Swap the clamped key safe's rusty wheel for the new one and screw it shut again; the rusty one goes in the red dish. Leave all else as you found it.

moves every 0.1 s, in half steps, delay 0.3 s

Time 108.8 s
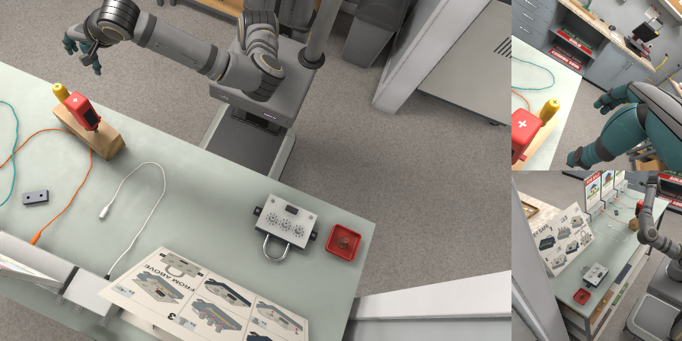C567 R419677386482598490420492560067t513500605i518578605m503579605e519672377

R498500500500500500500
hold
hold
hold
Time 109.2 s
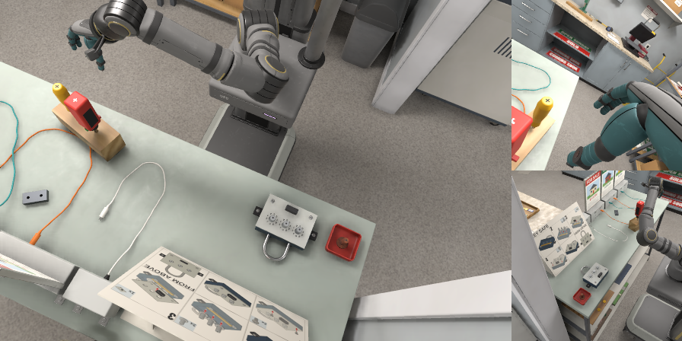C567 R420677388481598490421491560067t513500605i518578605m503579605e520672377

hold
hold
hold
hold
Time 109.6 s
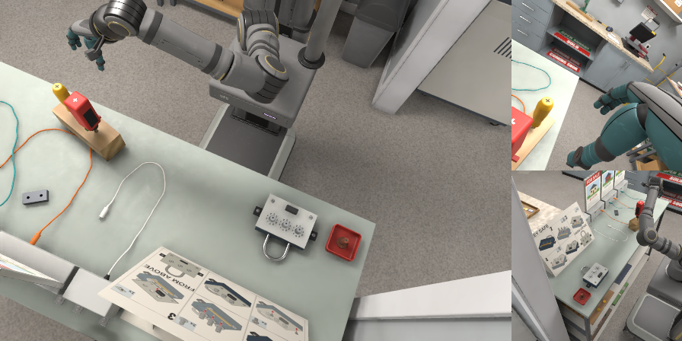C567 R420677388481598490421491560067t513500605i518578605m503579605e520672377

hold
hold
hold
hold
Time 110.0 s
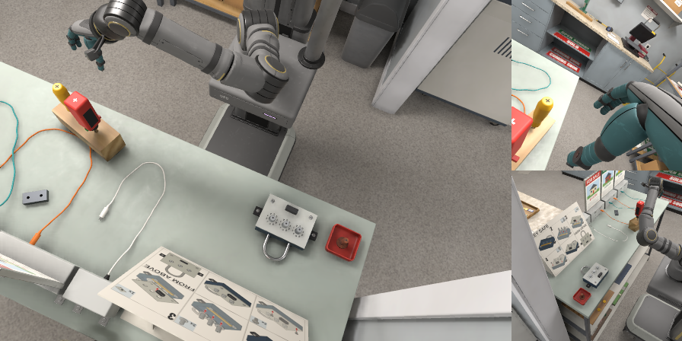C567 R420677388481598490421491560067t513500605i518578605m503579605e520672377

done
